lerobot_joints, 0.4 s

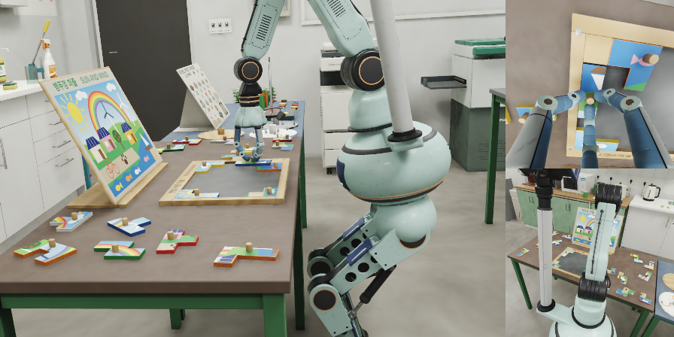R joints -15 13 135 -3 22 -50, 300 92 32, 0 3 -100, 39 92 2, 16, tips 0 -16 146, 14 8 147, -13 7 147. Torso joints 195. Base. Camera 142 1630 402, 10 -96 -26, -99 -9 -6
{"j1.pos": -14.7, "j2.pos": 12.9, "j3.pos": 134.5, "j4.pos": -3.2, "j5.pos": 22.0, "j6.pos": -49.6, "grip.pos": 11, "thumb_x.pos": 0.0, "thumb_y.pos": -15.9, "thumb_z.pos": 146.4, "index_x.pos": 14.2, "index_y.pos": 8.4, "index_z.pos": 146.7, "middle_x.pos": -13.1, "middle_y.pos": 7.2, "middle_z.pos": 146.9, "t1.pos": 195.0, "forward.pos": 0.0, "left.pos": 0.0, "turn_left.pos": 0.0}

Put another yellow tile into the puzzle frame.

{"j1.pos": -14.7, "j2.pos": 12.3, "j3.pos": 134.5, "j4.pos": -3.1, "j5.pos": 22.7, "j6.pos": -49.7, "grip.pos": 17, "thumb_x.pos": 0.0, "thumb_y.pos": -19.4, "thumb_z.pos": 145.8, "index_x.pos": 18.0, "index_y.pos": 10.2, "index_z.pos": 146.2, "middle_x.pos": -17.8, "middle_y.pos": 9.9, "middle_z.pos": 146.5, "t1.pos": 195.0, "forward.pos": -0.2, "left.pos": -0.1, "turn_left.pos": 0.0}
